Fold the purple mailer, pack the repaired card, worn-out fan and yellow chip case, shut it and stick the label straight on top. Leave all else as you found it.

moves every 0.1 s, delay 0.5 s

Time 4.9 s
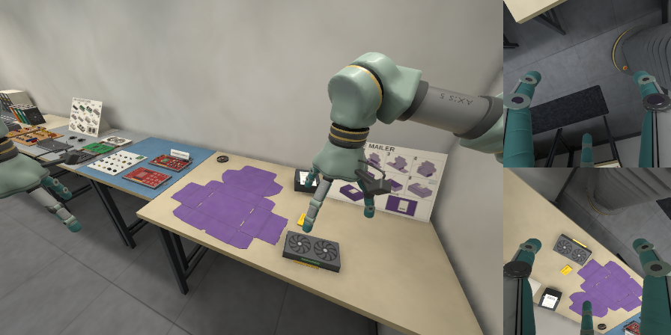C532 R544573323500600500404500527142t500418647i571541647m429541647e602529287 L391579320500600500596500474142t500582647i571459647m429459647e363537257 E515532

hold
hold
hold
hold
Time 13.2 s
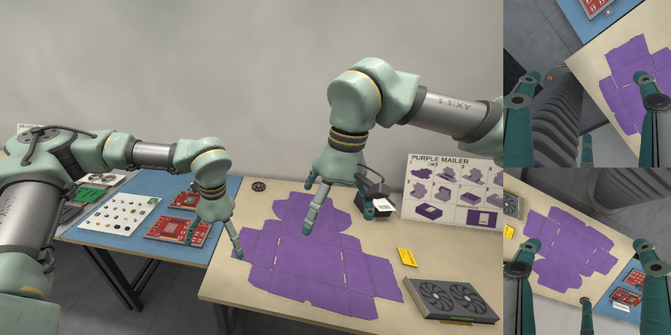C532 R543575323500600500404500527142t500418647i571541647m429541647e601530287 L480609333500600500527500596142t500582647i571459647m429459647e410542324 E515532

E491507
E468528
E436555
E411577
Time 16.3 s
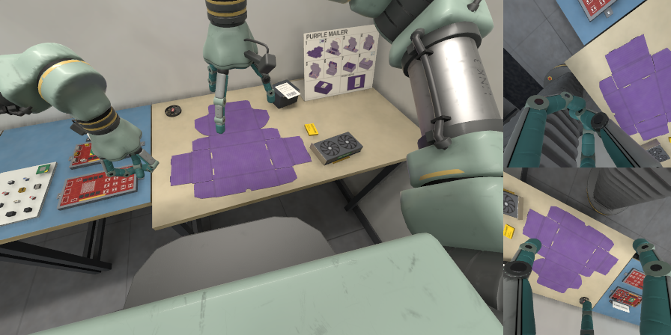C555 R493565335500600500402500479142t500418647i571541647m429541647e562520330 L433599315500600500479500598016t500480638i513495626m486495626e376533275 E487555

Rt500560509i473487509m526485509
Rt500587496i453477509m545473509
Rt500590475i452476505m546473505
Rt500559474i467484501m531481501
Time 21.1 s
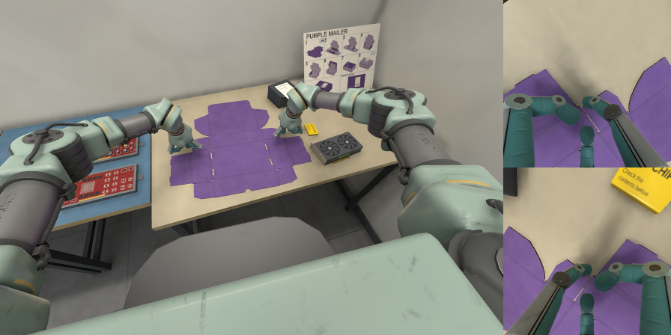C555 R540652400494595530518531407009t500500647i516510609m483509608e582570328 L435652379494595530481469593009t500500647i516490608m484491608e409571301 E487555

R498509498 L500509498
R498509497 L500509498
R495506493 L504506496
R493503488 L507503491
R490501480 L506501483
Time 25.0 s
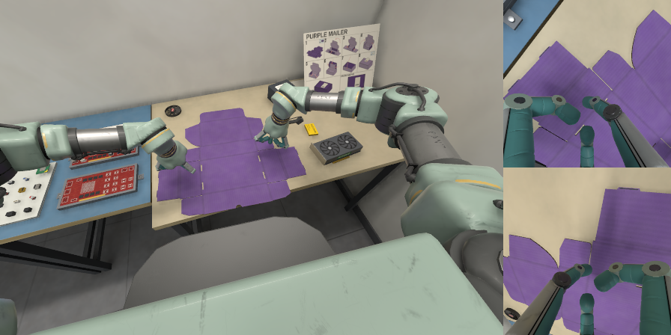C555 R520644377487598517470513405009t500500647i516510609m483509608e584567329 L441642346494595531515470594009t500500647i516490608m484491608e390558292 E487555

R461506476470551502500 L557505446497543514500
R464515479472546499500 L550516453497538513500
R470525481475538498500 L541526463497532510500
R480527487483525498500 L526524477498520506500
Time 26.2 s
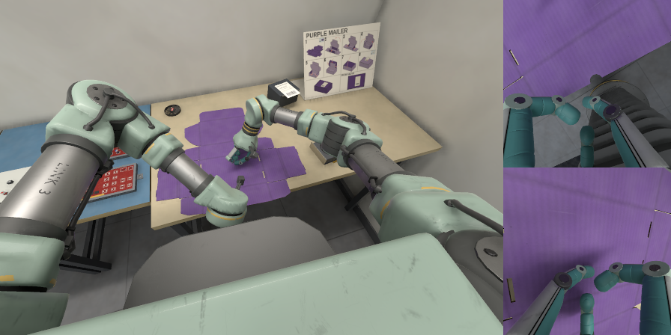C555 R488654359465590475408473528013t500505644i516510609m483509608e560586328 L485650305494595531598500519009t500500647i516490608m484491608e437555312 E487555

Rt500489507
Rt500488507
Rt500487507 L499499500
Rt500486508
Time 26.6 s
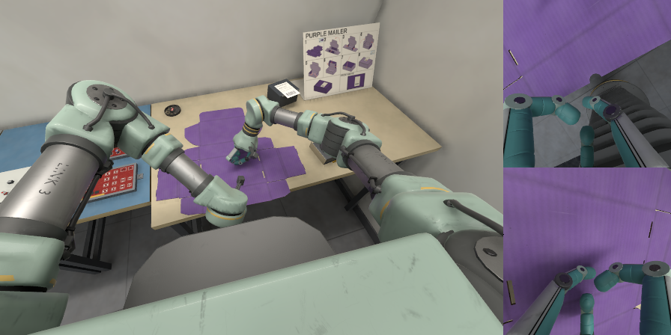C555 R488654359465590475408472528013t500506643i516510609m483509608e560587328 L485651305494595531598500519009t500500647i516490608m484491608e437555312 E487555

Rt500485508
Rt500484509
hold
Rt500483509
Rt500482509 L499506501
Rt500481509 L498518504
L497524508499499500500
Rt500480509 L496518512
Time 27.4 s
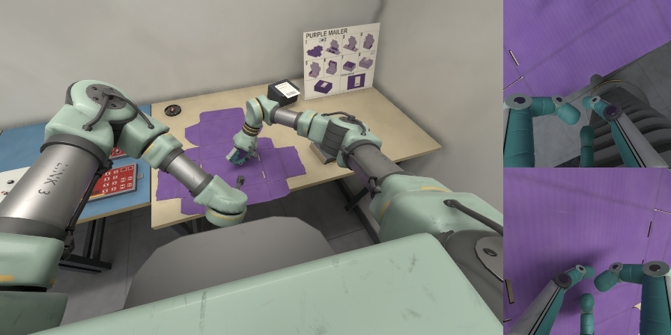C555 R488654359465590475408472528012t500504644i516510609m483509608e560587328 L485650306494595531598500519009t500500647i516490608m484491608e437555312 E487555

Rt500480510 L496507512
Rt500479510 L497497508
L498491503
Rt500478509 L499487501
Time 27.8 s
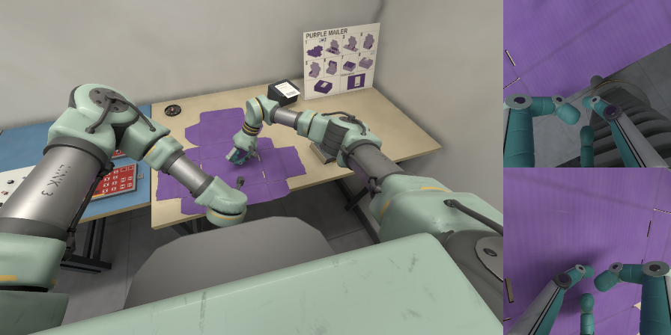C555 R488654360465590475408472528012t500503644i516510609m483509608e560587328 L485654307494595531598500519009t500500647i516490608m484491608e437557312 E487555

L499483503
Rt500478510 L499479505t500499499
Rt500477510 L498476509501500498500
L496473513502500495500
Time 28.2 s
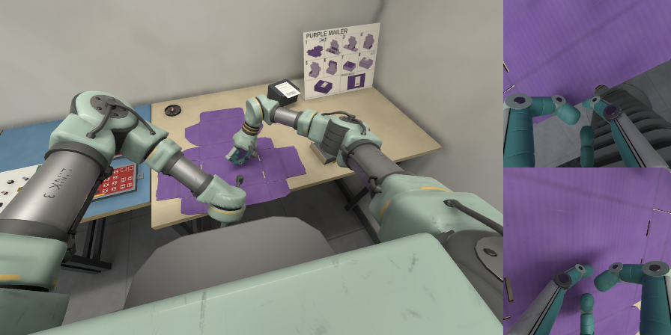C555 R488654360465590475408472528011t500502645i516510609m483509608e560586328 L484657310494595530598501520009t500500647i516490608m484491608e435560312 E487555

Rt500476509 L494471519502500492500
L492471525502500488500
L491475531500500485500
L489480534498500483500
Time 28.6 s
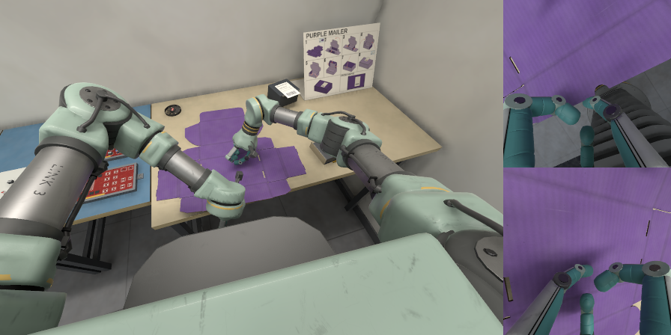C555 R487653360464590476408471528011t500502646i516510609m483509608e560586328 L484652310494595529598501520009t500501647i516490608m484491608e434556312 E487555

Rt500476510 L489486536496501482500e448499479
L488492537494502483500
Rt500476510 L489497535492503484500
R503510496 L490502533490504485500t500501501
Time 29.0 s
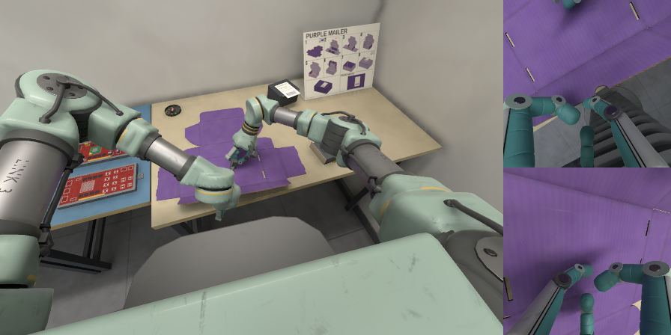C555 R487653360464590476408471528010t500501646i516510609m483509608e560586328 L483643316503595531598491519009t500499646i516490608m484491608e425550311 E487555

Rt500476509 L492506531489504485500
L492510531489505486500
L493514529492504488500
L494518527
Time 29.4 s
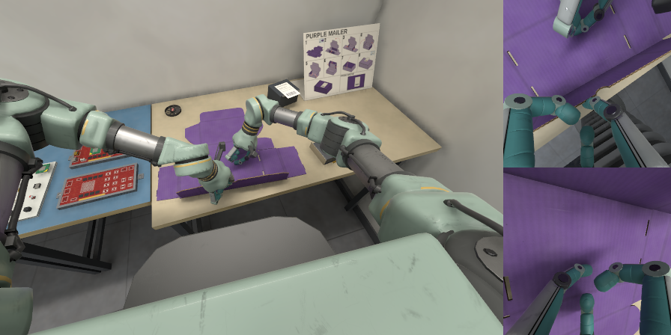C555 R487654360464590476408471528010t500501646i516510609m483509608e560587328 L480639327521594525595474519009t500499646i516490608m484491608e409549305 E487555

L496517520
L498511513t500502501
hold
hold
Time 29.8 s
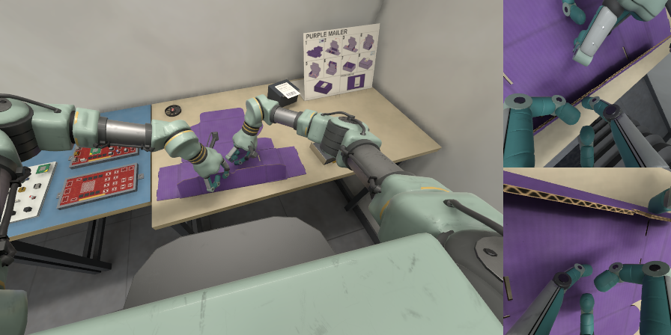C555 R488654360464590476408471528010t500501646i516510609m483509608e560587328 L478641337537592511590461518009t500499646i516490608m484491608e402552301 E487555

L499503506t500504502
L500496501t500504503
L503487489501499503500
Rt500476509 L507478474503498508500t500504503
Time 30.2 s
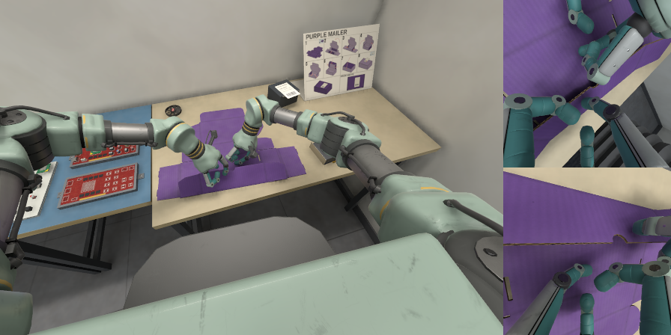C555 R488654361465590476408471528010t500501646i516510609m483509608e560587329 L477644342542590508589457518010t500498645i516490608m484491608e402558302 E487555

L512478455503498513500
L516483440501499515500
L509490442496489512500e514478507
Rt500477509 L496494457489469504500t500499500e497496498
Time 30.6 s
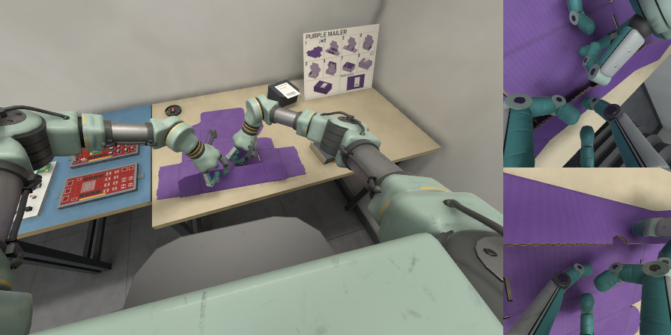C555 R487654360464590476408471528010t500501646i516510609m483509608e560587329 L477644342542591508589458518010t500499646i516490608m484491608e402558301 E487555

Rt500477509 L482496474485450498500t500498499
Rt500477509 L474495484482438494500
L472496487482435494500
L472495488482434494500t500499499e465519476
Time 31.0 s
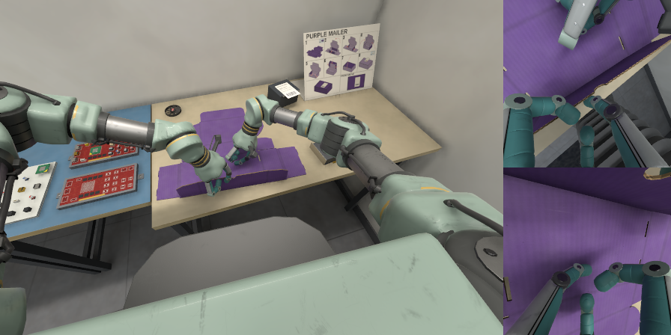C555 R487654360464590475408471528009t500500646i516510609m483509608e560586328 L480638327529595511593469519010t500502648i516490608m484491608e405547302 E487555

L473495488482434494500e468519475
L473495488482434494500e468518473
L473496488482435494500e470519472
L473496488482435494500e473517472
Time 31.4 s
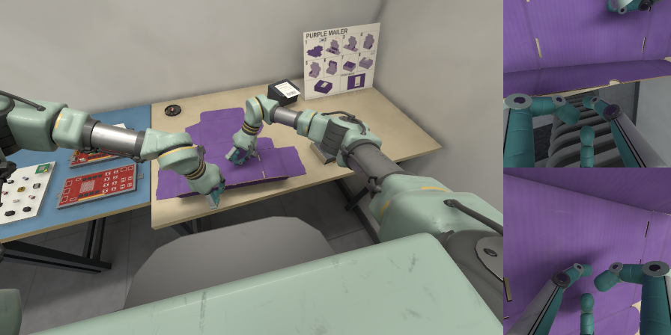C555 R487653360464590475408471528009t500500646i516510609m483509608e560586328 L475636317525596509569476569009t500501647i516490608m484491608e400547300 E487555

Rt500478509 L473497488482435495500
L474498488481434495500
L475502489481434495500
L478507490481434495500
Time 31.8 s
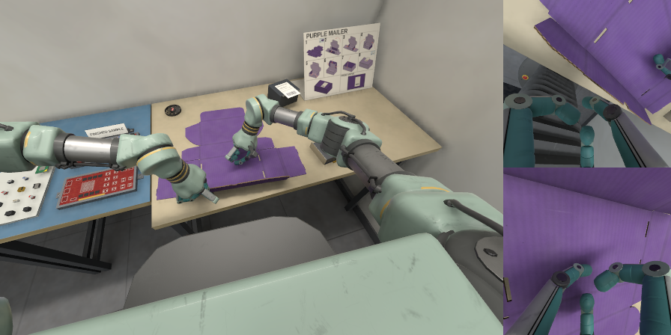C555 R488653360465590475408472528009t500500646i516510609m483509608e560586328 L466634314525597508500492600009t500500647i516490608m484491608e389554292 E487555

Rt500479509 L480512491482435496500e486521476
L482518493482435496500
L486517495485446497500
L492512497490465498500
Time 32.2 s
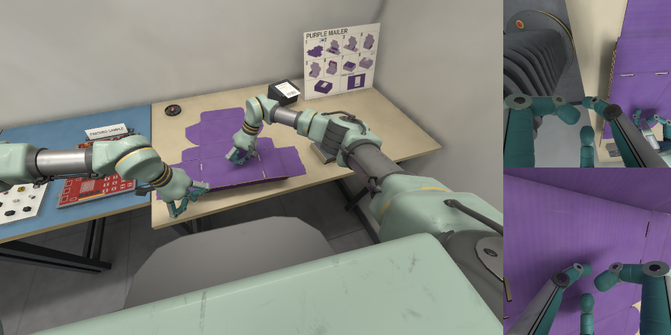C555 R488653360465590476408472528009t500500646i516510609m483509608e560586328 L457634310525597507432513572009t500500647i516490608m484491608e380559282 E487555

hold
hold
hold
Rt500480509
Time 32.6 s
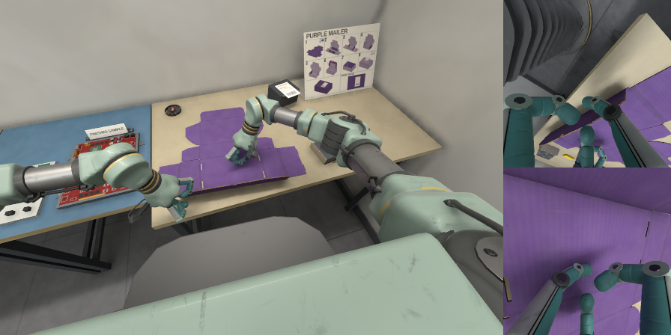C555 R488653360465590476408472528009t500500646i516510609m483509608e560586328 L450638307526597505403526503009t500500647i516490608m484491608e374567273 E487555

hold
hold
Rt500480509
L502499500
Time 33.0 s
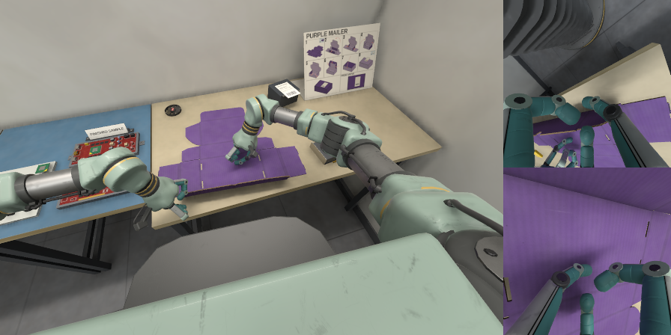C555 R488653360465590475408472528010t500500646i516510609m483509608e560586328 L448640307526597505405526481009t500500647i516490608m484491608e373571270 E487555

hold
L502499500
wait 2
L498508511500501500500
L494515521
L490512527
L487503526
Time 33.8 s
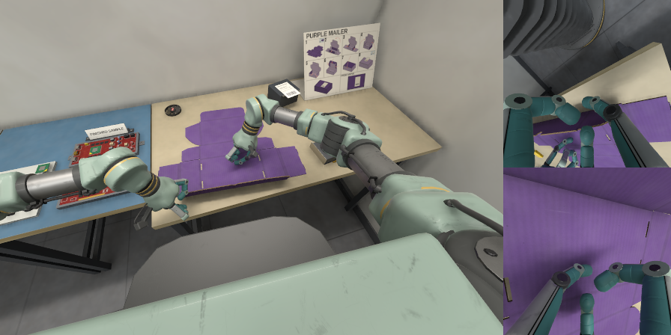C555 R488653360465590475408472528010t500501646i516510609m483509608e560586328 L449640307526597505405526481009t500500647i516490608m484491608e373571270 E487555

L487494526501500501500
L489492526
L493492531
L496494535
L501495536e515494522
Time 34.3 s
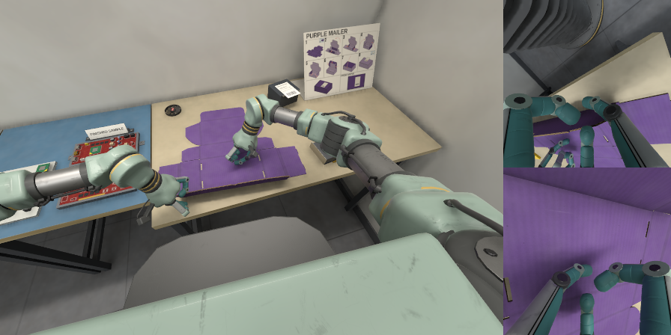C555 R488653360465590475408472528010t500501646i516510609m483509608e560586328 L447644312526597504405526482009t500500647i516490608m484491608e374572272 E487555

Rt500480510 L506496533
L512496527
L517495522
Rt500478509 L521494516
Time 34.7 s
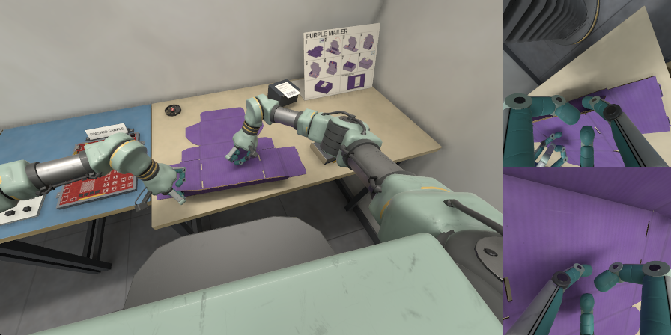C555 R488653360465590476408472528010t500501646i516510609m483509608e561586328 L443642321525597505405526482009t500500647i516490608m484491608e376571274 E487555

L525493511
L528493505
L530493500
L531495494
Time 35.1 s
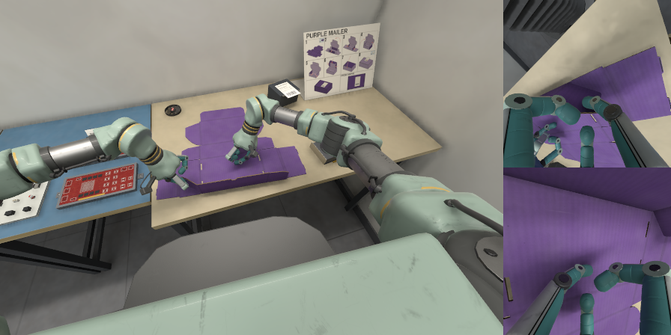C555 R488653360465590476408472528011t500502647i516510609m483509608e561586328 L444641332525597505405525482009t500500647i516490608m484491608e380569281 E487555

L531497490
L530500484t500498499
Rt500478508 L528503481
L525506479
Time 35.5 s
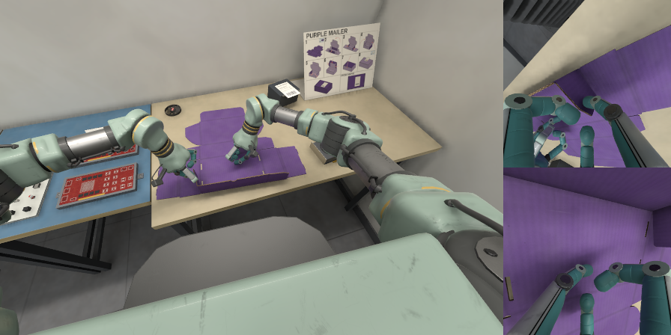C555 R488653360465590475408472528011t500502647i516510609m483509608e561586328 L452639336525597505405525482010t500501647i516490608m484491608e386569287 E487555

Rt500477508 L521508479t500498499
Rt500477508 L515508482
L510507485
L506505490
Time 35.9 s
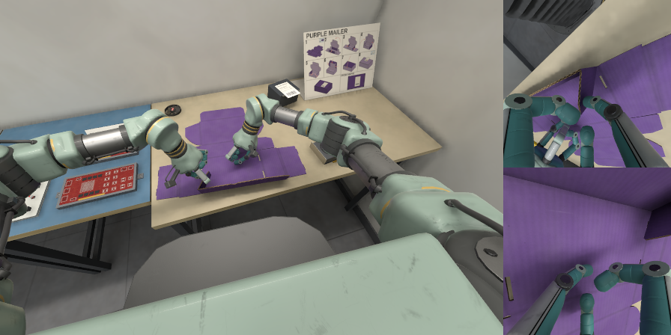C555 R488653360465590475408472528011t500502647i516510609m483509608e561586328 L462638334525597505405525482010t500501647i516490608m484491608e391570291 E487555

hold
Rt500479509
L499498501t500501500
L492491509
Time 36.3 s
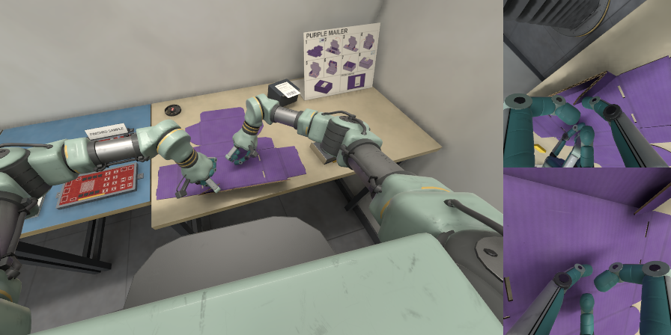C555 R488653360465590475408472528010t500501646i516510609m483509608e560586328 L469640327525597505405525482009t500499646i516490608m484491608e393573292 E487555

L484482517
L474473520
L468468517e483473493
L467462510
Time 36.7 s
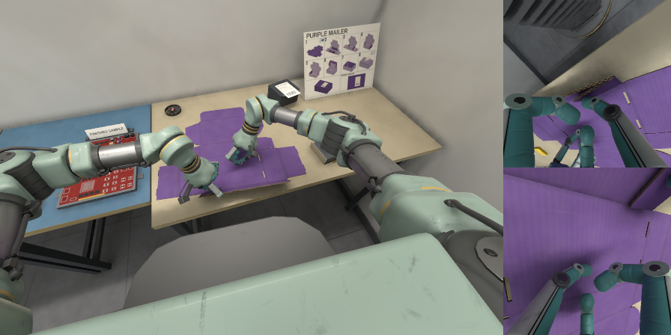C555 R488653360465590475408472528010t500501646i516510609m483509608e560586328 L471642324525597505405525482010t500499646i516490608m484491608e393574291 E487555

R502507497501497499500 L467461507500503500500
R502496498506487501500 L467472513503516503500
R502484498513474504500 L464488525506531507500
R502481499519460507500 L462500534508543509500
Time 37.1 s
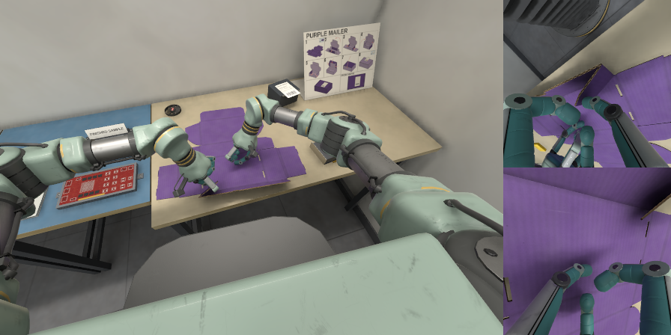C555 R488653360465590475408472528010t500501646i516510609m483509608e560586328 L466638329525597505405525482009t500500646i516490608m484491608e391571291 E487555

R502484501524449508500t500485505 L462506538508548510500
R501489502526443509500t500492502 L464509539507550510500
R499492502527441509500t500513495 L466514539507551510500
R499494502526440508500t500517494 L470521539506551510500
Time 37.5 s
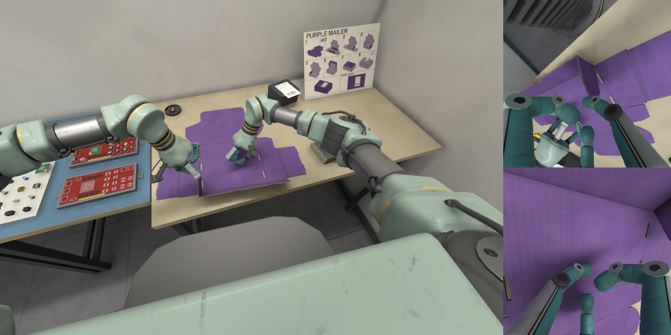C555 R488653360465590476408471524010t500499647i516510609m483509608e561586328 L455626332525597505404525486009t500500646i516490608m484491608e385561287 E487555

R498496502526440506500t500516494 L473526539505551510500
R499498502525440505500t500510496 L475530539503551510500
R499501502524440504500t500506497 L477533538502549509500
R499510502522444503500 L481539531501541507500
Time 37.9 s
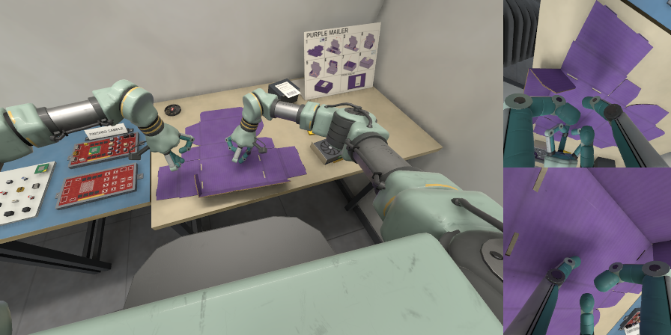C555 R488648359469593481412464469023t500479655i516510609m483509608e563581329 L442627344517599503408515537009t500500646i516490608m484491608e387555289 E487555

R499518502519451502500 L486543522501531505500
R500522500513467501500 L492533511501518503500
R500520499507482500500 L497518504
R500512498
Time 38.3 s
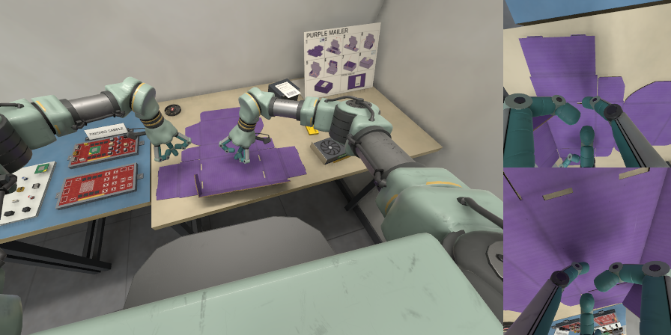C555 R487647361472595489457477412012t500496648i516510609m483509608e563577331 L433636357507600501443503582009t500500646i516490608m484491608e397556297 E487555

L500500498
hold
Rt500496503
hold
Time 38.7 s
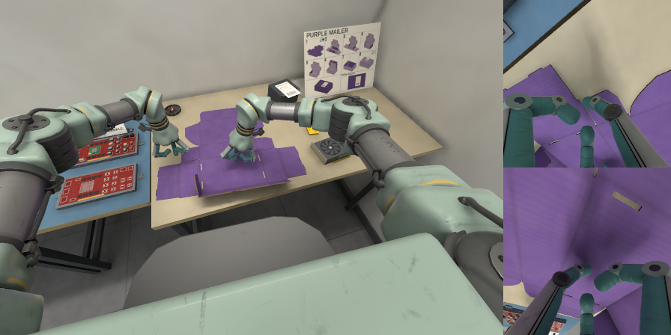C555 R487652362474596495514498401009t500500647i516510609m483509608e561576331 L427649366501600500479501598009t500500646i516490608m484491608e409565302 E487555

R502508495t500495504
Rt500494504
Rt500493505
Rt500492505 L500498497
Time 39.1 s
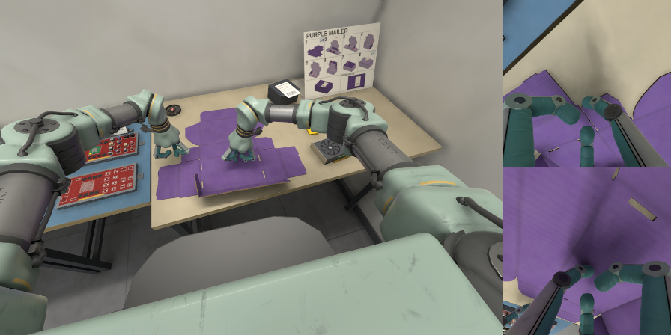C555 R486653363474597496520502402012t500503644i516510609m483509608e561577331 L426651367500600500481500598009t500500646i516490608m484491608e410566303 E487555

Rt500491506
Rt500491506
Rt500490506
Rt500489506
Rt500488507
hold
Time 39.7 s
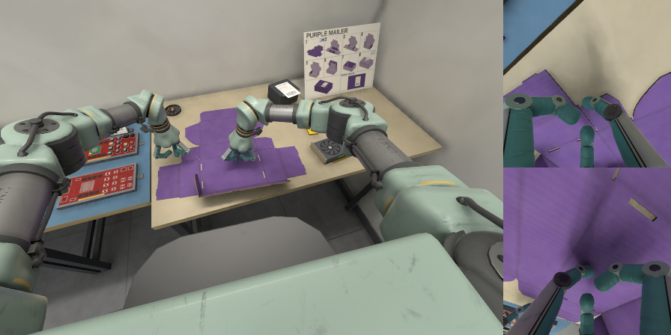C555 R486653363474597496520502402012t500504644i516510609m483509608e561577331 L426650367500600500481500598009t500500646i516490608m484491608e410566303 E487555

Rt500487507 L500501499
L500505499
Rt500486507 L501509499
L501511499499500500500
Rt500485507 L502509500
L505505500
Rt500484507 L508502500t500501501
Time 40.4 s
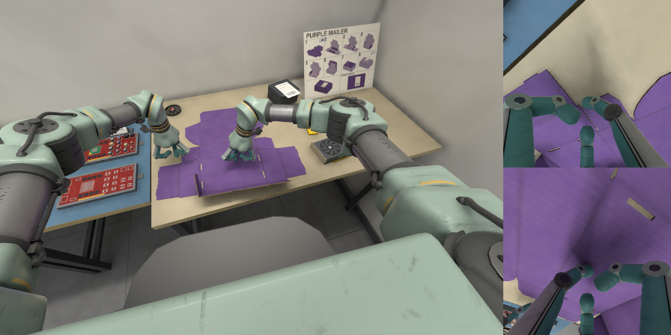C555 R486653363474597496520501402011t500503645i516510609m483509608e560577332 L426651367500600500481500598009t500500646i516490608m484491608e409566303 E487555

Rt500484508 L509502500
R501510497t500484508 L507500500501500497500
Rt500484508 L504498499502500490500t500503502
Rt500483508 L501496498503500485500t500504503
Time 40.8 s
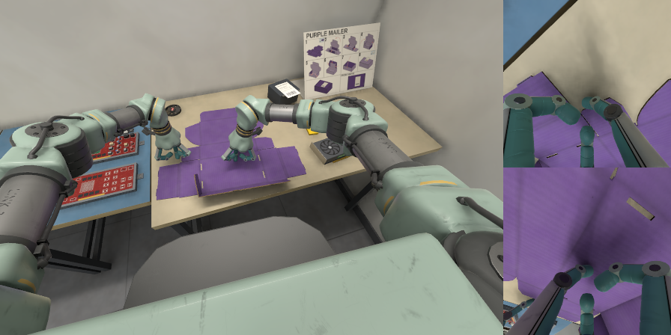C555 R487653363474597496520501402011t500502645i516510609m483509608e561577332 L426654367500600500481500598010t500499646i516490608m484491608e411568303 E487555

L501493498503501481500t500504503
Rt500482508 L502491499504501481500
L503489500504500480500t500504502
Rt500481508 L504487501505500479500
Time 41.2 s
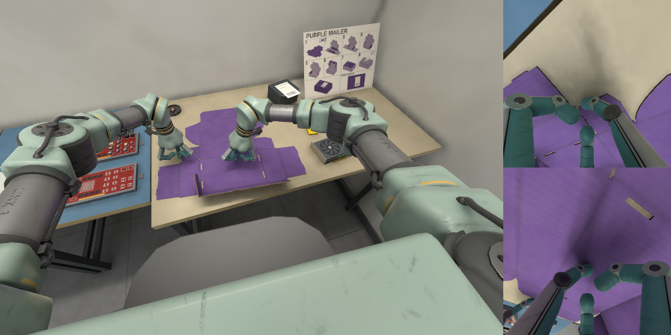C555 R486653363474597496520501402011t500502646i516510609m483509608e560577332 L428654368501600500481500598010t500498645i516490608m484491608e413569304 E487555

L506486501505500477500
Rt500480508 L508484501504500481500
L510484501502500491500
L513482502500500499500t500504502
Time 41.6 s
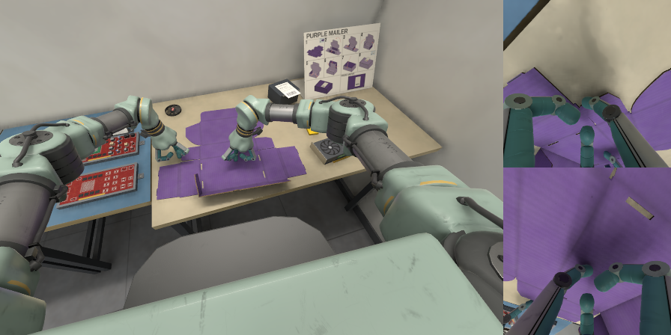C555 R487653364474597496520501402011t500502646i516510609m483509608e561577332 L428652368521598503482501598010t500499647i516490608m484491608e406571301 E487555

Rt500481509 L515482502
L517483503
L519485503500501500500t500505502
L522486503
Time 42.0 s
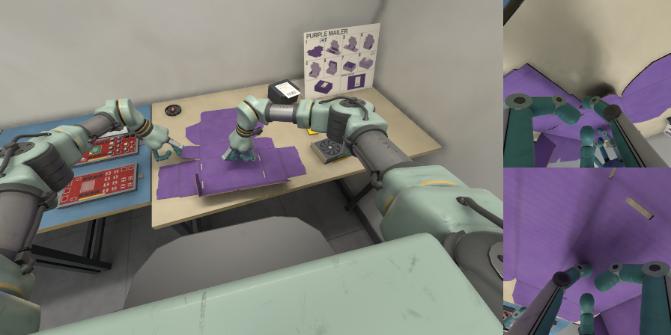C555 R487653364475597496520501402010t500501645i516510609m483509608e561577332 L429648368542590508481500598009t500499647i516490608m484491608e400573296 E487555

L526487504
L529489504
L532492505t500505503
L533493506500500501500
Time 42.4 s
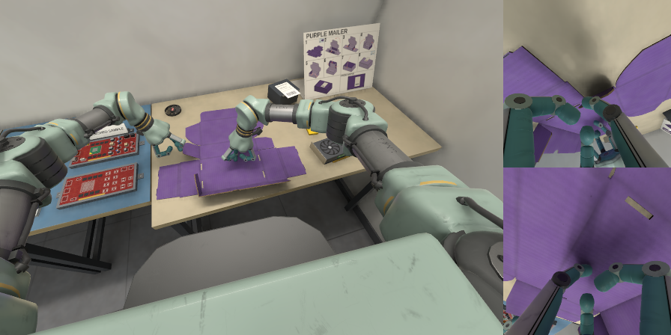C555 R487653363474597496520501402010t500501646i516510609m483509608e561577332 L432642369541591508481500598010t500499646i516490608m484491608e399570297 E487555

L534497506t500501501
Rt500480509 L535503506499500503500t500499500
L536510506499500505500t500498499
L535517506499500508500
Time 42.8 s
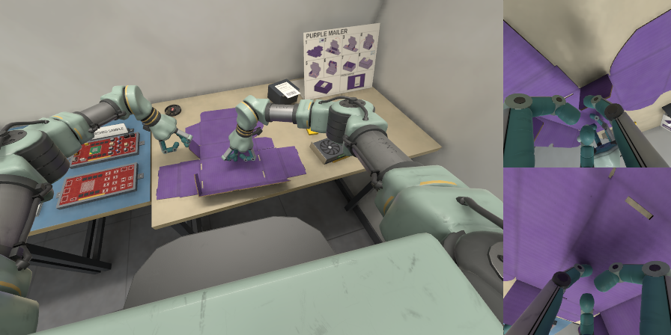C555 R487653363474597496520501402010t500501646i516510609m483509608e560577332 L440638370541591507482500598011t500503648i516490608m484491608e401568298 E487555

L533523506498500510500t500498499
L528527505498500512500t500498499
L522529504498500512500t500498499
L514524502499500510500t500498499
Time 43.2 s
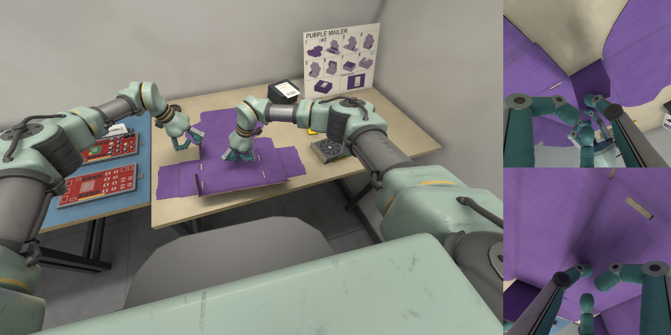C555 R487653363474597496520501402010t500501646i516510609m483509608e560577332 L451638372540592507482501598011t500504649i516490608m484491608e407567302 E487555

L507515500499500506500
Lt500499499
L500501499
L497494498500500499500
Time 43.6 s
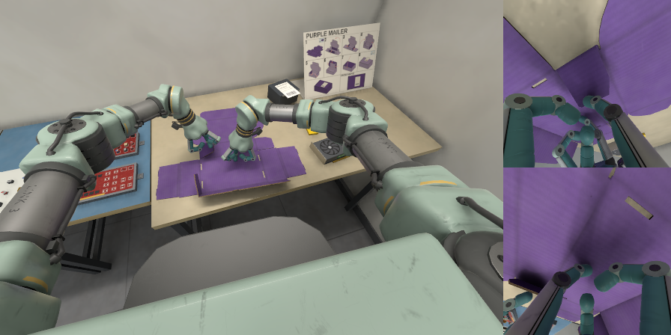C555 R486653363474597496520501402010t500501646i516510609m483509608e560577332 L462646374529596505482501598010t500501647i516490608m484491608e420569307 E487555

Rt500480509 L491482497500500497500
L481470496501500496500t500501501
L471461494
L465459492
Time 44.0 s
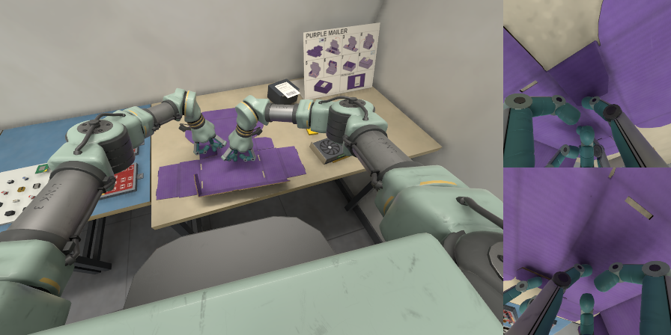C555 R486653363474596496520501402010t500501646i516510609m483509608e560577332 L464651375522598504482500598010t500499646i516490608m484491608e429571309 E487555

L465458492
L465465484499500502500
L462474470498500505500
L456489457498500508500
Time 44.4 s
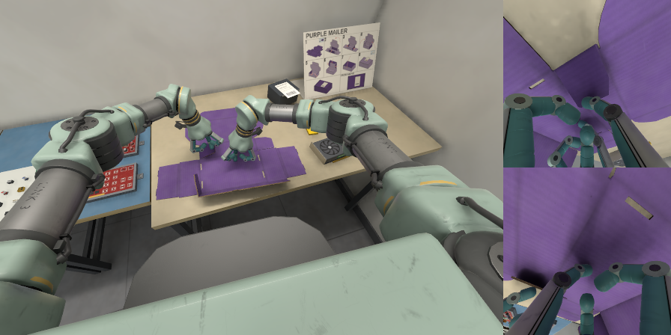C555 R486653363474596496520501402010t500501646i516510609m483509608e560577332 L461645374524597504482500598009t500499646i516490608m484491608e424569308 E487555

Rt500479508 L451501451498500509500
L448512452498500509500
L447519455498500509500
L447523457497500510500
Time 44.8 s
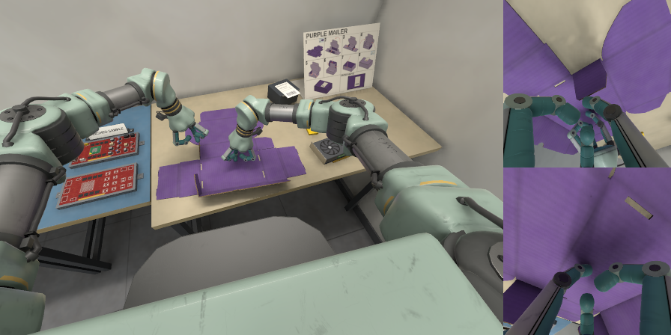C555 R486653363474597496520501402010t500501646i516510609m483509608e560577332 L449632371524597505482500598009t500500647i516490608m484491608e411560305 E487555

Rt500481509 L447525458497500510500
L452530462497500509500
L460540469498500508500
L473540478
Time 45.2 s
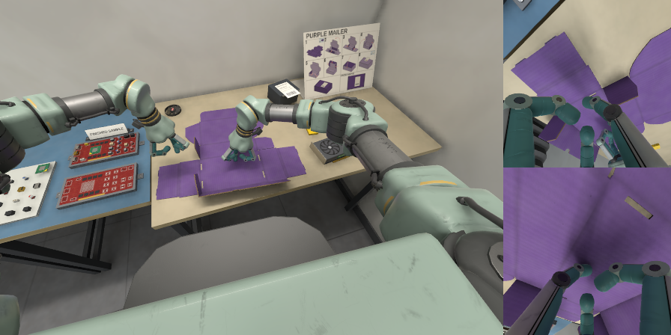C555 R487653363474597496520501402009t500500646i516510609m483509608e560577332 L433632356514599503482499598009t500500647i516490608m484491608e394554296 E487555

L486527488
hold
L499502499
hold
